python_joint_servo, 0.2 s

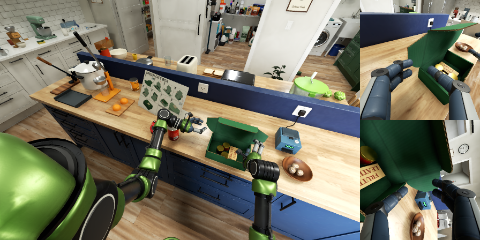R joints -12 5 113 4 -80 21, 663 -119 1081, 97 0 -26, 25 -28 93, 49, tips 0 -34 146, 12 33 147, -12 33 147. L joints 15 23 80 77 -103 26, 695 166 1083, 68 -63 -37, -67 -74 2, 30, tips 0 24 145, 12 -23 147, -12 -23 146. Torso joints 709. Base. Head 25 45. Camera 107 36 1718, 64 30 -71, 42 -91 0
right.servo_j([-0.207, 0.086, 1.964, 0.061, -1.397, 0.372])
right.gripper.move(0.049)
right.move_thumb(0.000, -0.034, 0.146)
right.move_index(0.012, 0.033, 0.147)
right.move_middle(-0.012, 0.033, 0.147)
left.servo_j([0.263, 0.409, 1.398, 1.336, -1.792, 0.450])
left.gripper.move(0.030)
left.move_thumb(0.000, 0.024, 0.145)
left.move_index(0.012, -0.023, 0.147)
left.move_middle(-0.012, -0.023, 0.146)
torso.move(0.709)
base.move(0.000, 0.000, 0.000)
head.move(0.436, 0.784)

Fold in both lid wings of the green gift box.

right.servo_j([0.021, 0.203, 1.911, 0.504, -1.662, 0.460])
right.gripper.move(0.041)
right.move_thumb(0.000, -0.029, 0.145)
right.move_index(0.012, 0.029, 0.147)
right.move_middle(-0.012, 0.029, 0.147)
left.servo_j([0.263, 0.409, 1.400, 1.336, -1.792, 0.451])
left.move_index(0.012, -0.023, 0.146)
left.move_middle(-0.012, -0.023, 0.147)
head.move(0.434, 0.785)
